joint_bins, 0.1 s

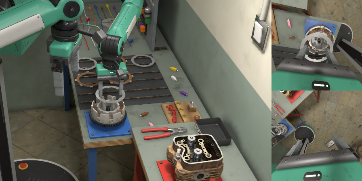R joints 156 82 -132 124 -70 105 -139, 394 -425 502, 0 0 -100, 0 -100 0, 110. L joints 66 29 -98 119 -118 84 28, 396 55 142, 0 0 -100, -91 -41 0, 66. Torso joints 770. Base. Camera 728 -1355 1138, -14 82 -56, 98 20 5

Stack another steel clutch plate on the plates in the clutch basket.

128 128 128 128 128 128 128 255 127 126 128 126 127 128 129 159 128 128 128 128
